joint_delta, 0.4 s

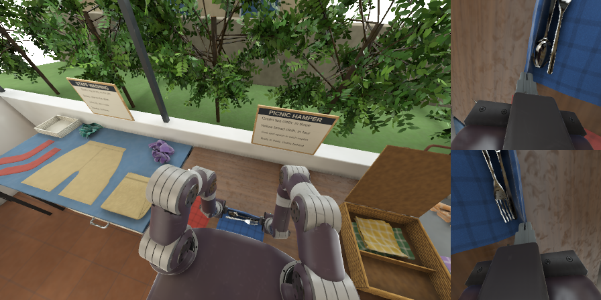R joints -9 71 32 108 -8 -59 -77, 347 -117 50, 44 19 -88, 90 -2 45, 2. L joints -7 33 97 55 -18 -34 -70, 354 115 50, 43 -23 -87, -89 2 -45, 2. Torso joints 891. Base. Head 15 48. Camera 19 20 965, 64 17 -74, 26 -97 0

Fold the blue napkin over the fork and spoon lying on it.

R506516523496498434483498 L509524489532511428470498 B500500500
